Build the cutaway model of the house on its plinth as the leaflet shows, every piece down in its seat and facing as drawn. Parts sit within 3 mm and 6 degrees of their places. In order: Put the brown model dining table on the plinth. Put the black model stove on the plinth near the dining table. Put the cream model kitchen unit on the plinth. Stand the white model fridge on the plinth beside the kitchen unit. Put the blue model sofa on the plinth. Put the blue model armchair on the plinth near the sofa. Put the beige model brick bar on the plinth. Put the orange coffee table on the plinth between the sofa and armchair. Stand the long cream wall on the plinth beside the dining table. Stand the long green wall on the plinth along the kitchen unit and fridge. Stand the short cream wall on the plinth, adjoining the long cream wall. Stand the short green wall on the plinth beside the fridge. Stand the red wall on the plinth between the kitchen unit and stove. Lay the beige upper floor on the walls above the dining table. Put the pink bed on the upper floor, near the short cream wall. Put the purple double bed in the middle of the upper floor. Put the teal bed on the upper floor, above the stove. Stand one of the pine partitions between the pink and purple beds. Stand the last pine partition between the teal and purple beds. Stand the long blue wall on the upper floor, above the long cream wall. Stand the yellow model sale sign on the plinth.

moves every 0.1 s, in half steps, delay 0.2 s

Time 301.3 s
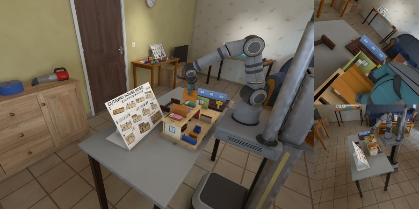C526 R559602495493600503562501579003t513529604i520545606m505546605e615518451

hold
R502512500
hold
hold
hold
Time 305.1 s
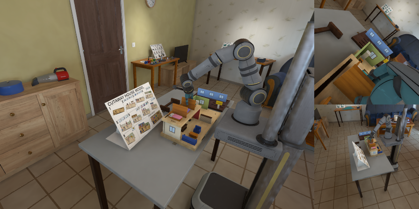C526 R557616493498600498560502580013t512525605i520550606m505551605e604522451

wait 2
R500490502
R500478502
R500454502
R502432502
R503416505
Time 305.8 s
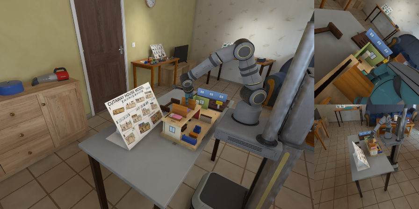C526 R557615493498600498560502580018t512524605i520555606m506554605e604522451

R510410514t500498500i500502500m500503500
R523422534i500503500
R540440558t500498500
R562466588
R581484613
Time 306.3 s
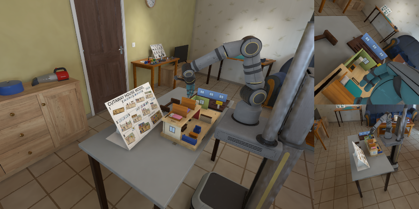C526 R558600495498600498560503580021t512522605i520556606m506556605e613518452

R594494631
R601498640
R605500642502498498500
R607500645
R607500645
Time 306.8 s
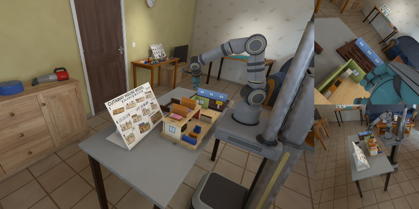C526 R574596516498600498560503580023t512521605i520558606m506557605e621516455

R606500647
R606500647
R606500647
R606502647
R606510647
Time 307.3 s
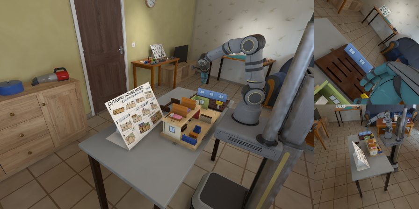C526 R595596545499600498560502580023t512521605i520558606m506557605e620517461

R604526648504498499500
R604548648
R604578646
R601602642
R591622626
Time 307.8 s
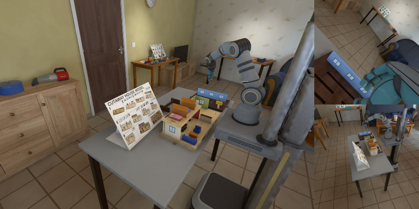C526 R617599573500600499559501580023t512521605i520558606m506557605e613525478

R576630606
R554624576
R533608549
R514580526
R505554511
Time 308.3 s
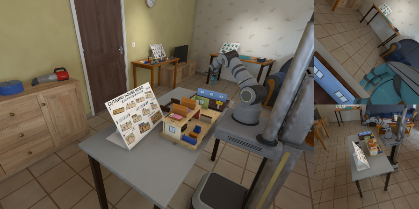C526 R635621598500600499559501581024t512521605i520558606m506557605e616545502

R500530502
hold
hold
hold
hold
